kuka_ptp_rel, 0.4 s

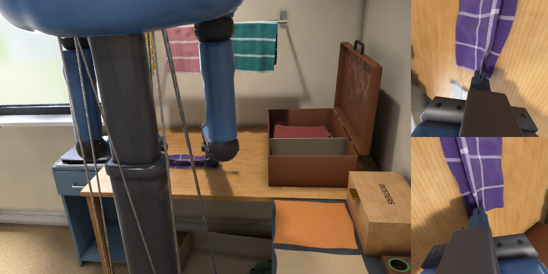R joints -18 -12 99 -5 -57 -72, 451 -115 801, 49 8 -87, 87 1 49, 2. L joints -17 -13 99 -5 -57 -72, 448 121 801, 50 -7 -86, -87 0 -50, 2. Torso joints 749. Base. Camera -981 -388 1516, 90 19 -38, 17 -98 -8

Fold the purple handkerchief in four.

R: PTP_REL {A1 -0.16, A2 -0.24, A3 -1.34, A4 -0.20, A5 1.57, A6 0.38}
R: GRIP(0.6)
L: PTP_REL {A1 -0.22, A2 -0.17, A3 -1.47, A4 -0.25, A5 1.63, A6 0.46}
L: GRIP(0.2)
